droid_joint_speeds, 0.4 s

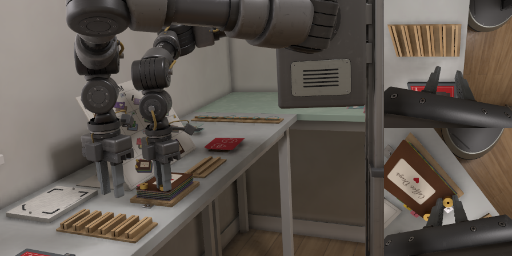R joints 86 -9 -109 85 -72 -3 136, 442 52 50, 0 0 -100, -75 66 0, 21. L joints 105 36 -125 112 -62 2 -133, 483 280 122, 0 0 -100, -90 44 0, 32. Torso joints 762. Base. Camera 42 1255 499, 24 -94 -24, -97 -23 -8

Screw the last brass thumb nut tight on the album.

[-0.02, -0.01, 0.00, -0.02, -0.01, -0.01, 0.51, 0.71, -0.02, 0.00, 0.00, -0.01, 0.01, -0.01, 0.00, 0.71, 0.008, 0.000, 0.000, 0.000]
